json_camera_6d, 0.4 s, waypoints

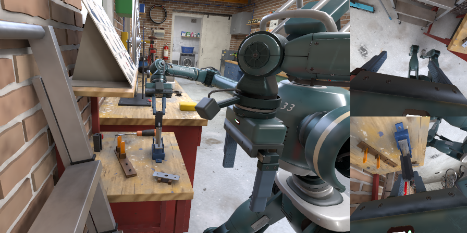R -65 -20 894, 4 93 -36, 99 1 16, 27. L 114 109 383, -6 95 32, -13 -32 94, 110. Base. Camera 444, 6 -95 -32
{"right": {"position": [-0.065, -0.020, 0.894], "rotation": [-0.151, 0.361, 0.920, 0.988, 0.015, 0.157], "gripper": 0.027}, "left": {"position": [0.114, 0.109, 0.383], "rotation": [-0.989, -0.019, -0.146, -0.132, -0.323, 0.937], "gripper": 0.110}, "base": [0.000, 0.000, 0.000]}

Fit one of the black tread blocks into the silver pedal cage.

{"right": {"position": [-0.068, 0.026, 0.909], "rotation": [-0.150, 0.362, 0.920, 0.988, 0.029, 0.150], "gripper": 0.025}, "left": {"position": [0.114, 0.110, 0.383], "rotation": [-0.989, -0.019, -0.146, -0.132, -0.323, 0.937], "gripper": 0.110}, "base": [0.000, 0.000, 0.000]}
